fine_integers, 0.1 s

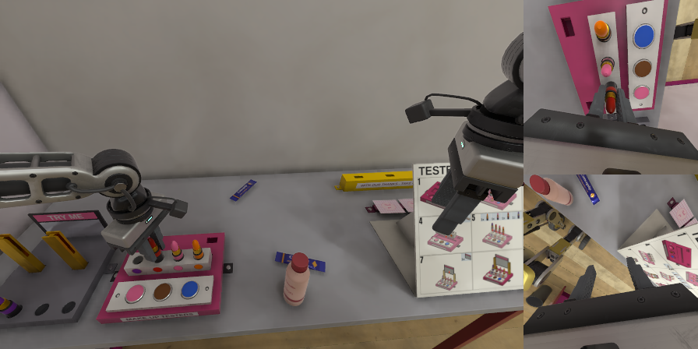R 320 -310 252, 0 0 -100, 79 -62 0, 56. L 425 187 82, 1 1 -100, -92 39 0, 19. Base. Camera 126 -11 492, 79 -9 -60, -12 -99 0
32008,-31034,25218,28247,13731,1,5571,42546,18652,8233,-17368,26064,62,1903,0,0,0

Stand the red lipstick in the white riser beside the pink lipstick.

32019,-31010,25245,28240,13715,24,5571,42547,18653,7133,-17376,26066,64,1616,1,0,0
